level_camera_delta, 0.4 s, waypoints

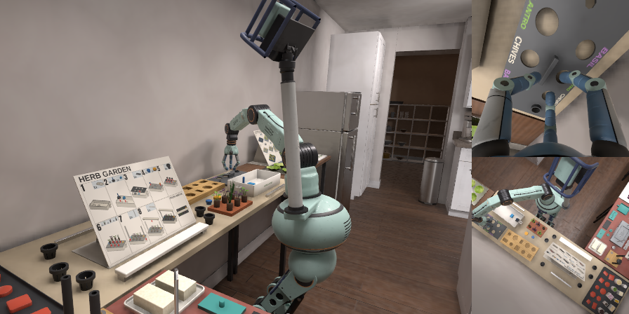R -20 444 1890, -1 100 1, -87 -1 49, 35, tips 0 -25 147, 22 13 147, -23 13 146. Base. Camera 517, 1 19 98, 100 -3 0

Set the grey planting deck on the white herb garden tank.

R502540501500501500501t500500500i500500500m500500500
